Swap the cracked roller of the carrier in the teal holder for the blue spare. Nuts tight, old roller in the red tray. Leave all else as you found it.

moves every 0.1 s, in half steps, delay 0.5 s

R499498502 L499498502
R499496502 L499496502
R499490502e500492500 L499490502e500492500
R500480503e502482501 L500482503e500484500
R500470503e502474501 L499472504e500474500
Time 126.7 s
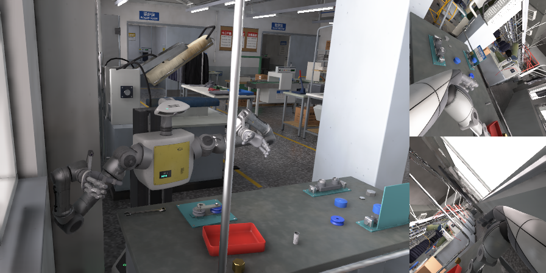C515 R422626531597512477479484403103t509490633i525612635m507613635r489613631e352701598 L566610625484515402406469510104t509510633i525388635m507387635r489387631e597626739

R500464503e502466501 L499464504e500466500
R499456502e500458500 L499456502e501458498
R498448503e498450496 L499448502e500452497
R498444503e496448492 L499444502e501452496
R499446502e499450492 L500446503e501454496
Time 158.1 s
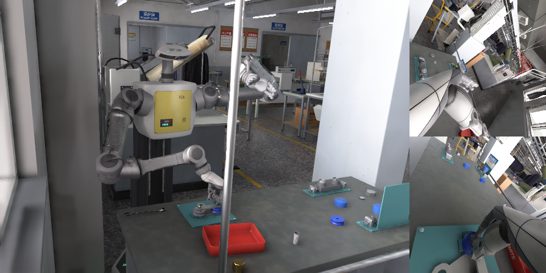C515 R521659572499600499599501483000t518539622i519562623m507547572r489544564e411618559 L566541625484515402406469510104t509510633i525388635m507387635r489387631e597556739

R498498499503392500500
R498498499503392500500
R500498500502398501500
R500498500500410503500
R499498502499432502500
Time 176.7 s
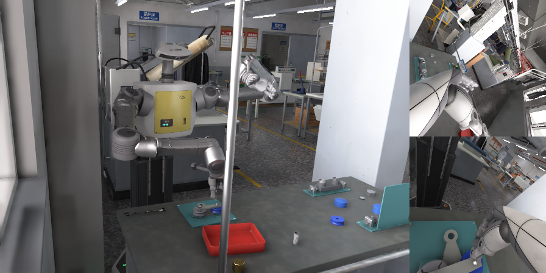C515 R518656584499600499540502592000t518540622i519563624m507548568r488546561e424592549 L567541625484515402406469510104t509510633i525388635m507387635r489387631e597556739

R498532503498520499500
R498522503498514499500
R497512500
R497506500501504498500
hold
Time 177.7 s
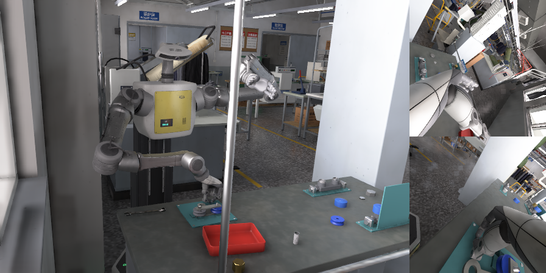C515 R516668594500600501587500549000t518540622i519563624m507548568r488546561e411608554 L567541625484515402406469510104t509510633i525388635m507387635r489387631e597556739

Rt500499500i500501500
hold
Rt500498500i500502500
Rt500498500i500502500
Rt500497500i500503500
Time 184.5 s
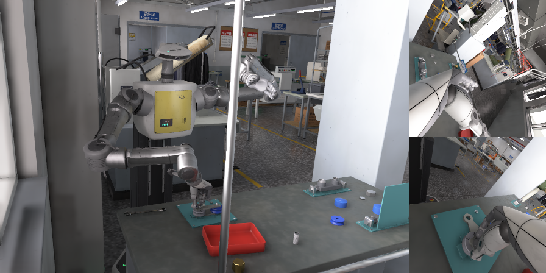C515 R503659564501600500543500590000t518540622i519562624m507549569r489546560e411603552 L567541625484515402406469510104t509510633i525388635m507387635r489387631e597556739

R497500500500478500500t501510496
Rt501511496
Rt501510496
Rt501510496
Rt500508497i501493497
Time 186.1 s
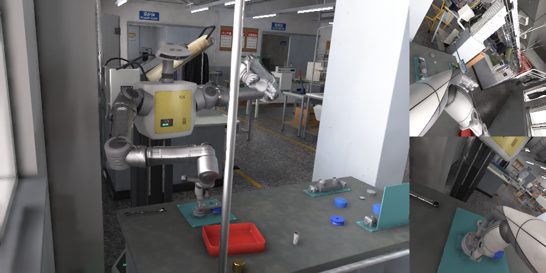C515 R503659564499600499510501599003t517537622i519565624m507549568r489546560e419602552 L567541625484515402406469510104t509510633i525388635m507387635r489387631e597556739

R499498504498622496500m500499504
R499500504498622496500m500500502
R500498503498624496500m500500501r500500501e511614574
R500498503497624498500
R500498503496622499500
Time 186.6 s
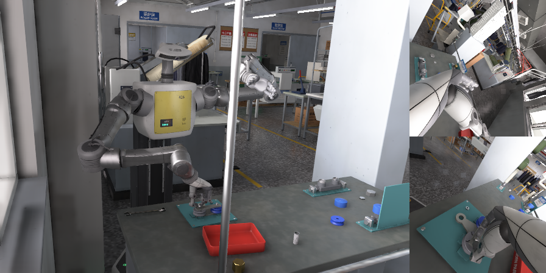C515 R503658564498600500592502539005t517536622i518566624m507547578r489543570e394609556 L566541625484515402406469510104t509510633i525388635m507387635r489387631e597556739

R502500504497614500500
R502502504497598500500
R500502503496572502500
R499504502498548503500
R497502500498526503500
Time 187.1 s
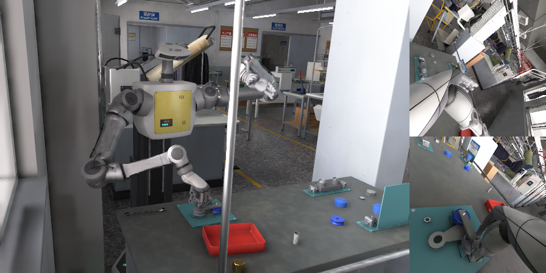C515 R503658564500600501576501435004t517536622i518566624m507546580r489543571e399635574 L566541625484515402406469510104t509510633i525388635m507387635r489387631e597556739

hold
hold
hold
R499498502500498500500t500502500i500498500
Rt501505500i501495500
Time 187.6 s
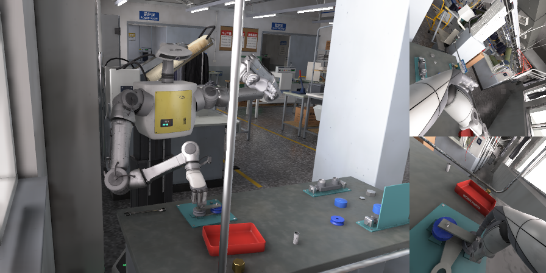C515 R503659564500600501528500404004t517536622i518566624m507546580r489543571e415645584 L567541625484515402406469510104t509510633i525388635m507387635r489387631e597556739

R497498500500498500500t501505500
R497498500500494500500t501505500i500497500
R497498500500484500500t500501499e482490484
R497500500500472500500t501505498i501495497m500501499r500501499
R496500499501450498500i501494497m500500497r500500497
R494500501501428498500t501507498i501494497m500500497r500500497
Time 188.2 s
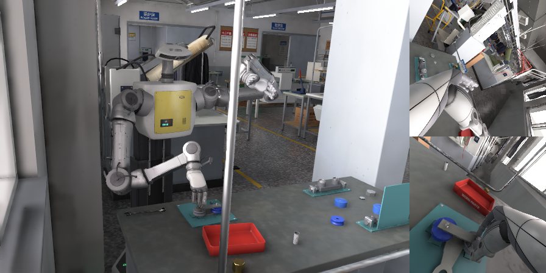C515 R503659564500600500528500404002t517538623i519565624m507546580r489543571e415645584 L567541625484515402406469510104t509510633i525388635m507387635r489387631e597556739

R494500501501410498500t501508497m500500497r500500497e417442444
R496500499501398498500t501508497i501493497m500500497r500500497
R494498498501392498500t501509497i502492497m500500497r500500497
R494498498503392500500t501510496m500500497r500500497
R497498498503392500500t501511496i501491496m500500497r500501497
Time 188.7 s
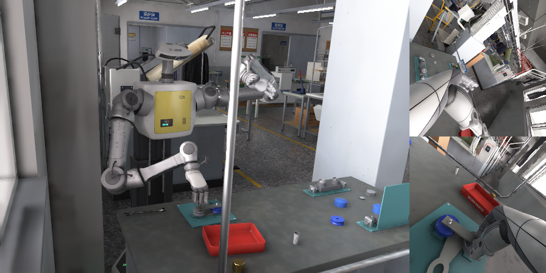C515 R503659564500600500548500412000t518539623i519562623m507547578r489544570e409642580 L567541625484515402406469510104t509510633i525388635m507387635r489387631e597556739

R497498500503392500500
R498498499501394498500t501511495i501491496m500500497r500501498e533416450
R497498498503394500500
R498498499503392500500t501511495m500501498r500501498
R498498499503392500500t501512495m500501498
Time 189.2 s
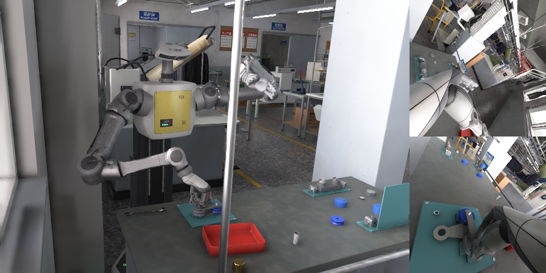C515 R503659564499600499598501483000t518539623i520562624m507547573r489543565e391622564 L566541625484515402406469510104t509510633i525388635m507387635r489387631e597557739

R500498497503392500500t501512495r500501499
R501498498502392501500
R500498500502402501500
R500498500500416500500
R500500500499436502500
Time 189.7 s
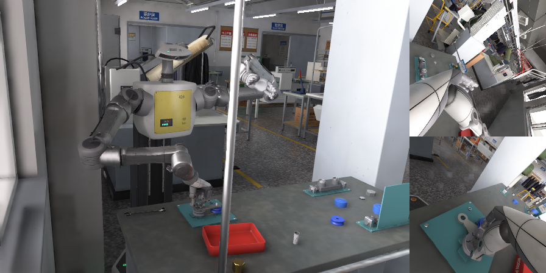C515 R502659564500600499563501577000t518539623i519562623m507548569r489545561e405601551 L567541625484515402406469510104t509510633i525388635m507387635r489387631e597556739

R499500502499456502500
R499500502499478502500t501511495m500501500r500501499
Rt501511495
Rt501511495
R499500502500500500500t501511495
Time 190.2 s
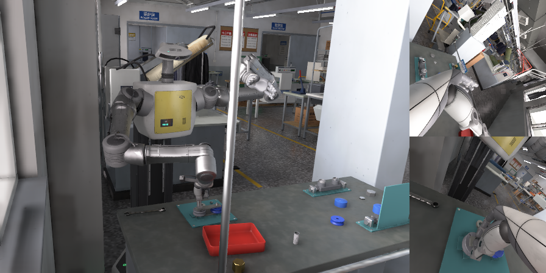C515 R503659563501600500484500599000t518540623i519563624m507548568r489546561e427598551 L567541625484515402406469510104t509510633i525388635m507387635r489387631e597556739

Rt501509496i501493497
Rt500503499i500498499
R499500502500504500500t500499500i500501500
R497498500500516500500
R497498500500534500500t500499500i500502500
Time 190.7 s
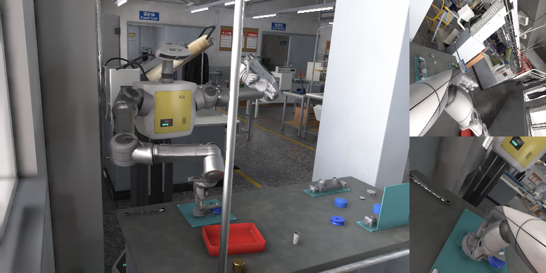C515 R503659563500600500470500595000t518539623i519562624m507549568r489547560e429597551 L566541625484515402406469510104t509510633i525388635m507387635r489387631e597556739

R497496500500558500500t500498500
R496496502500580500500t499496500i499503500m500499502r500499502
R496496502498602499500i500502500m500498507r500497506e402510496
R495496504498616499500t500498499m500498508r500497508
R495496504500622497500m500499508r500498507
R498498503500624497500m499500505r500500505
R499498502500622497500m499501503r500500503
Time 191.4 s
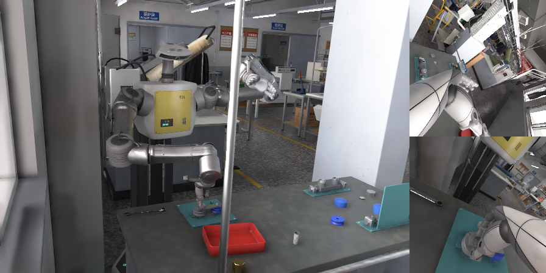C515 R503659564499600500501500600003t517538623i519564623m507549568r489547560e420599551 L567541625484515402406469510104t509510633i525388635m507387635r489387631e597556739

R498498503498618496500m500501502r500500502e442576546
R499500504498618496500
R499502504498622496500m500500501
R500500503497626498500
R500498503496624499500
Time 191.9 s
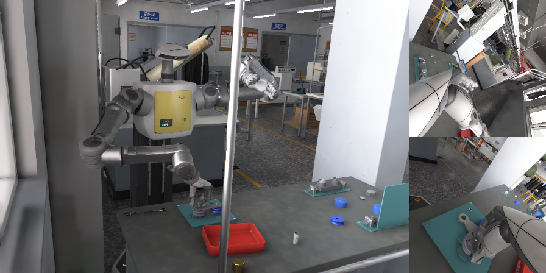C515 R503658564498600500587502549005t517535622i519566623m507547578r489544570e394604554 L566541625484515402406469510104t509510633i525388635m507387635r489387631e597556739

R500500503497614500500
R500502503496598502500
R499504502496574502500
R499502502496552502500
R497502500499528502500
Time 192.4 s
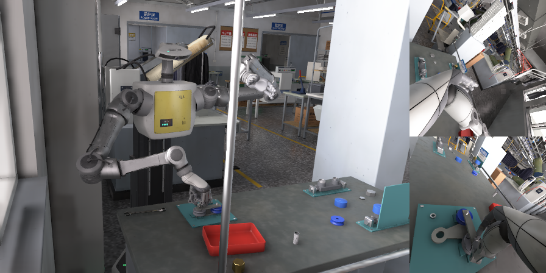C515 R503658564500600501584501445005t517535622i519566623m507547580r489543571e398631570 L566541625484515402406469510104t509510633i525388635m507387635r489387631e597556739

R497500500499510502500
hold
hold
Ri500499500
R500498500500498500500t501504500i500496500
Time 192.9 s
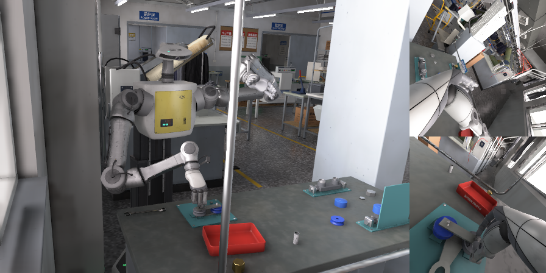C515 R503659564501600500529500404005t517535622i519566623m507547580r489543571e414642581 L567541625484515402406469510104t509510633i525388635m507387635r489387631e597556739

R500498500500496500500i500496500
R497498500500494500500i500495500
R496498502500486500500t501504501i499500500
R496500502500472500500t500501501i500501500e470484477
R494500501500450500500t500502499i501496498
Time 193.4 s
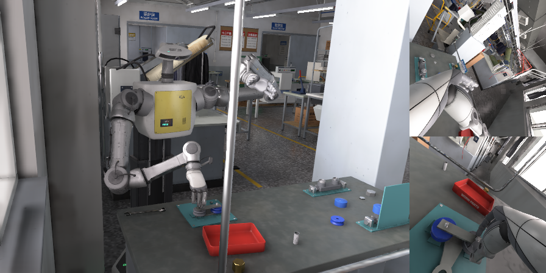C515 R503659564500600500528500404005t517535622i519566623m507547580r489543571e414642581 L567541625484515402406469510104t509510633i525388635m507387635r489387631e597556739

R496498499500428500500t500504498i501492497m500500497r500500497
R496498499501410498500t500505497i501492497
R496498499503398500500t500507497i501492497m500500496r500500497
R494498498503394500500t501508497m500500497r500500497e431406435
R496498499504392498500t501510497i502491497m500500497r500500497
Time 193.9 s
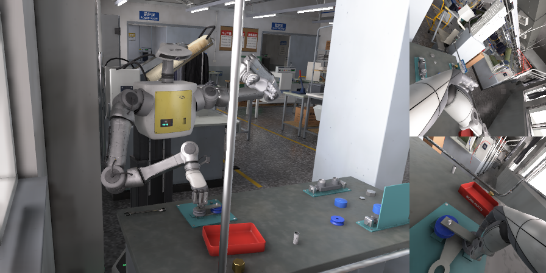C515 R503659564499600500548500412000t518539623i519564624m507547580r489543571e408639577 L567541625484515402406469510104t509510633i525388635m507387635r489387631e597556739

R496498499504392498500t501510496i502491496m500500497r500500497
R496498499502392497500t501511496m500500497r500501497
R497498498501394498500e535410451
R497498498503394500500t501511496m500500497r500501497
R498498499503392500500
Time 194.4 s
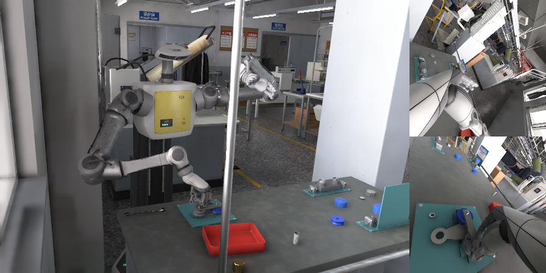C515 R503659564498600499598501482001t518538622i519562624m507547575r489543566e391618562 L566541625484515402406469510104t509510633i525388635m507387635r489387631e597557739

R500498500503392500500t501511496m500500497r500501498
R500498500503390500500
R500498500502392501500t501510496m500501498r500502499
R500498500502402501500
R500498500500416503500
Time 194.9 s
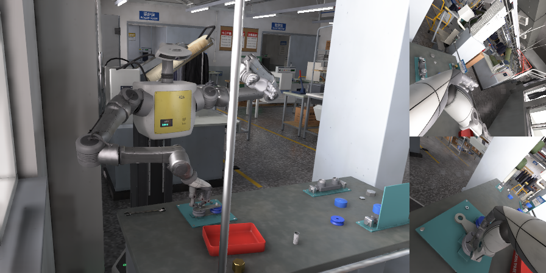C515 R502659564500600499571501571000t518538622i519563624m507547570r489545562e401598550 L567541625484515402406469510104t509510633i525388635m507387635r489387631e597556739

R500498500499438502500
R499498502499458502500
R497498500500478500500
hold
Rt501507497i500493497
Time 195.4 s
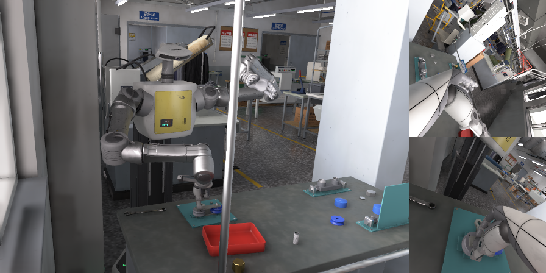C515 R503659563501600500489500599001t518539622i519563624m507548568r489547560e424596550 L567541625484515402406469510104t509510633i525388635m507387635r489387631e597556739

Rt501505498i500496498
Rt501504499i500497499m500500501
Rt500501500i500499500m500500501
R499498502500504500500t500499500i501500500m500500499
R499498502500516500500i501501500m500500499
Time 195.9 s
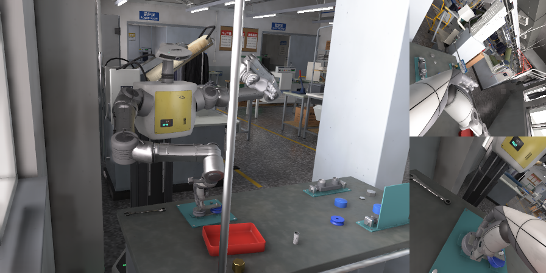C515 R503659563500600500470500595001t518539622i519563624m507548568r489547560e429595551 L567541625484515402406469510104t509510633i525388635m507387635r489387631e597556739

R497498500500532500500t500499500
R497498500500558500500t500498500i500502500
R496496502498582499500t500498500i500502500e426504491
R493494502498602499500t500498500m500500502r500499502
R493494502498616499500i499501500m500499506r500498505
R496496502501622498500m500499509r500499506
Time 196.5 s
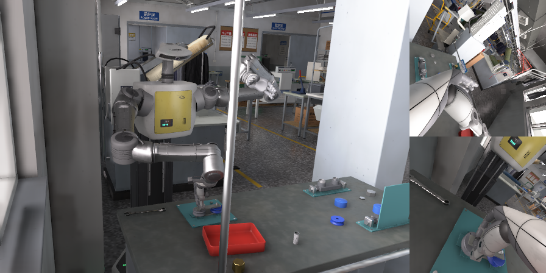C515 R503659564500600500478500597002t518538623i520563624m507548567r489547560e427596550 L567541625484515402406469510104t509510633i525388635m507387635r489387631e597556739

R498498503500618497500m500499508r500499506
R499498504500616497500m500500506r500499505e419550531
R499498504498616496500m500500502r500498504
R499500504498620496500m500500502r500499503
R499500504498622496500e500620566
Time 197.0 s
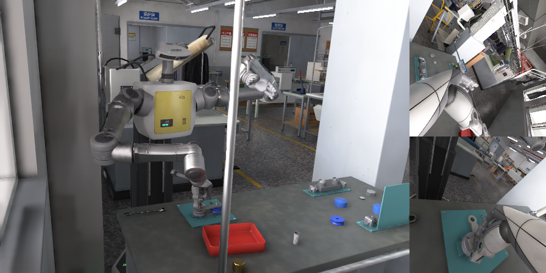C515 R503658564498600499558502581004t517536623i519566624m507547572r489545564e403597550 L566541625484515402406469510104t509510633i525388635m507387635r489387631e597556739

R500500503497624498500
R500500503496626499500
R500500503496616499500
R500502503497602500500
R499502502496578502500
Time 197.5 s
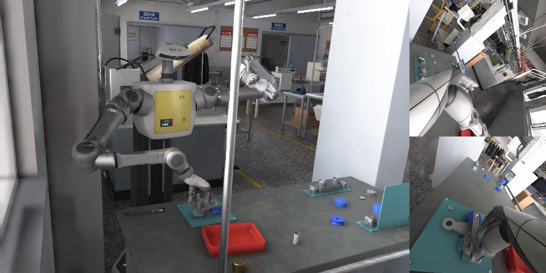C515 R503658564499600501599501490004t517535623i519566624m507547579r489543571e391617561 L566541625484515402406469510104t509510633i525388635m507387635r489387631e597556739

R499502502498554503500e559524528
R497502500499528502500
R497500500499510502500
hold
hold
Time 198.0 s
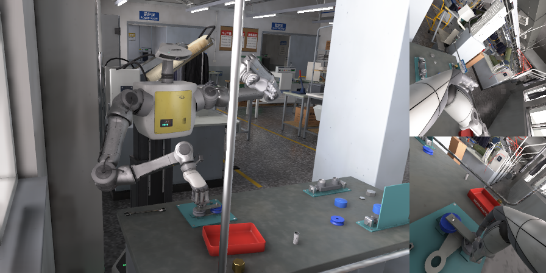C515 R503659564501600501545501410004t517535623i519566624m507547579r489544571e409639577 L567541625484515402406469510104t509510633i525388635m507387635r489387631e597556739

Rt500502500i500498500
R497498500500498500500t501505500i500495500
Rt501506500i500494500
R497498500500494500500t501506500i500499500
R497500500500484500500t500503499i500497498
